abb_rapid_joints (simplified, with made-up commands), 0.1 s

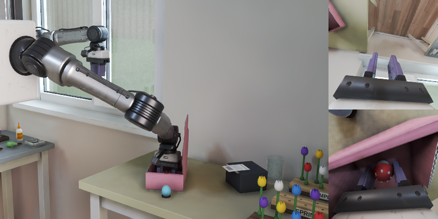R joints 37 61 -66 86 67 -65 6, 448 -453 967, 0 0 -100, -32 95 0, 47. L joints 93 12 -84 91 93 -97 79, 502 -29 1334, 0 0 -100, 0 100 0, 28. Torso joints 587. Base. Camera -834 -1342 1573, 80 57 -21, 58 -81 2
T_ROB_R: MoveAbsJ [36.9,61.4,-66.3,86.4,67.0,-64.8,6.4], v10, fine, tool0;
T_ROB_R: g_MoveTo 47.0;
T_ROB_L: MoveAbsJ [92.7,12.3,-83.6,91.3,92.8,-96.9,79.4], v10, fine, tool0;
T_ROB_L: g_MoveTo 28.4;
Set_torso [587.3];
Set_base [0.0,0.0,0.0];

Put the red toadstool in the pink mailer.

T_ROB_R: MoveAbsJ [36.7,61.0,-66.4,85.9,66.7,-64.5,6.4], v30, fine, tool0;
T_ROB_R: g_MoveTo 64.0;
T_ROB_L: MoveAbsJ [92.7,12.3,-83.6,91.3,92.9,-96.9,79.4], v10, fine, tool0;
Set_base [0.1,0.0,0.0];
